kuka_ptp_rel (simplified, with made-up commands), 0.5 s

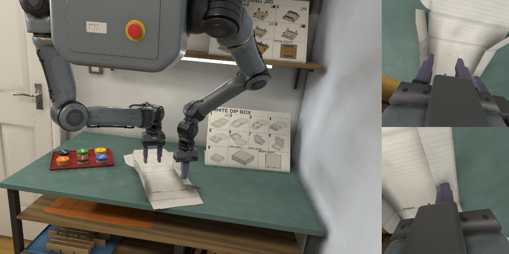R joints 58 27 -114 88 -49 -27 121, 343 -148 33, 0 0 -100, 44 -90 0, 0. L joints 2 -3 -41 85 24 -88 44, 363 -2 78, 1 0 -100, 44 -90 0, 50. Torso joints 623. Base. Camera -789 -279 603, 95 10 -30, 13 -99 8

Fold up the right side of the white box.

L: PTP_REL {A1 -2.40, A2 2.90, A3 2.94, A4 6.03, A5 -7.95, A6 -0.96, A7 -11.36}
L: GRIP(1.5)
